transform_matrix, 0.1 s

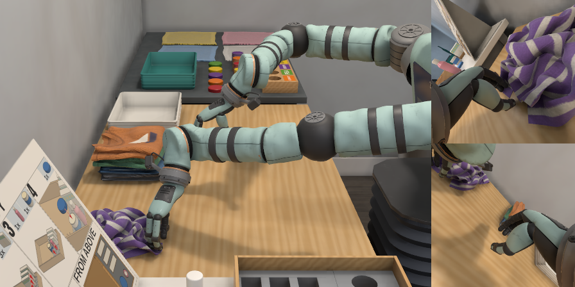R 586 -96 114, 0 0 -100, 100 0 0, 29, tips 12 19 104, 18 60 106, 3 60 105. L 688 162 13, 2 4 -100, -31 -95 -5, 28, tips 13 -19 104, 18 -59 105, 3 -60 105. Base. Camera 573 1171 662, 0 -92 -40, -100 0 0
right matrix: 0.002 1.000 0.001 0.586 1.000 -0.002 0.005 -0.096 0.005 0.001 -1.000 0.114; gripper: 0.029; thumb: 0.012 0.019 0.104; index: 0.018 0.060 0.106; middle: 0.003 0.060 0.105
left matrix: 0.951 -0.310 0.016 0.688 -0.311 -0.950 0.043 0.162 0.002 -0.046 -0.999 0.013; gripper: 0.028; thumb: 0.013 -0.019 0.104; index: 0.018 -0.059 0.105; middle: 0.003 -0.060 0.105
base: 0.000 0.000 0.000

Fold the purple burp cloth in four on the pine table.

right matrix: 0.002 1.000 0.000 0.587 1.000 -0.002 0.004 -0.096 0.004 0.000 -1.000 0.114
left matrix: 0.951 -0.310 0.015 0.689 -0.310 -0.950 0.044 0.164 0.001 -0.046 -0.999 0.009; gripper: 0.022; thumb: 0.013 -0.024 0.104; index: 0.018 -0.056 0.105; middle: 0.003 -0.058 0.105
